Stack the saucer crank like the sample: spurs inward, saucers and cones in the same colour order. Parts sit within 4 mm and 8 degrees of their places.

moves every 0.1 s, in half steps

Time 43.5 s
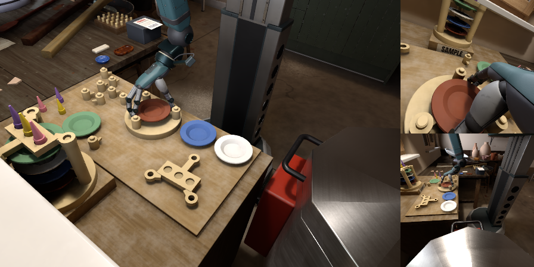C544 R469625408507595469409494458096t516482620i521607624m504607625e477491427

Rt500496497i500512494
Rt500500499i500508495
Rt500501501i500504498
R500492500
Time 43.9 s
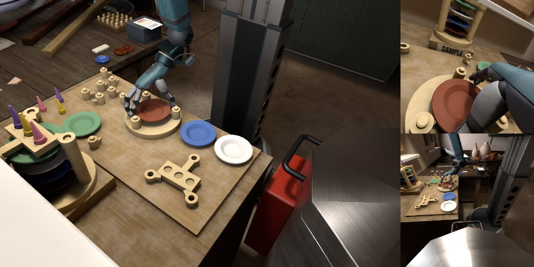C544 R469625408508595470409494458096t516480619i521613621m504613621e477491427

R500470500
R500450500i500502498
R500444500
R500452500
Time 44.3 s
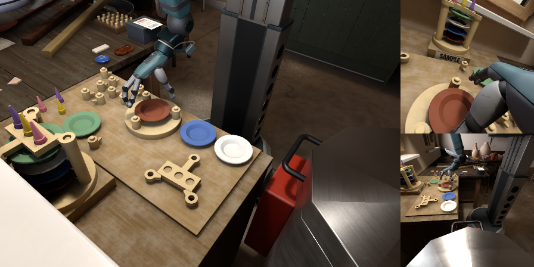C544 R469616408508595470409494458096t516480619i521612622m504613621e477483427

R500474500
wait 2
Ri500501499
Rt500501500m500496501
Rt500503502i498499500m500477499
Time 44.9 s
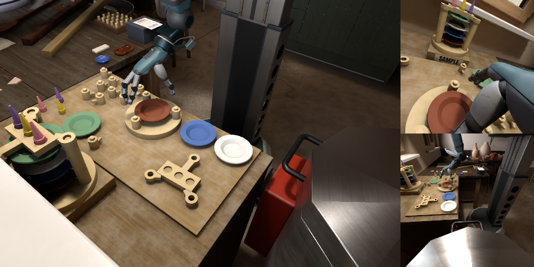C544 R469613408508595470409494458096t516480619i521609623m504613622e477479427

Rt500505503i496498501m500443482
Rt500507504i495498501m502437460
Rm502457457
Rm502483472
